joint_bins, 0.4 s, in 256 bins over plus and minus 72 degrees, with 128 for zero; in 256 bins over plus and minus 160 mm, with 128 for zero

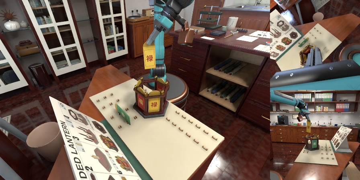R joints -41 -8 102 -37 85 -90, 540 245 355, 42 -43 -80, -71 -70 0, 3. Base. Camera 1069 625 546, -59 -55 -58, -65 76 -5

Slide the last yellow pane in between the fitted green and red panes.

127 128 134 125 123 132 0 128 128 128
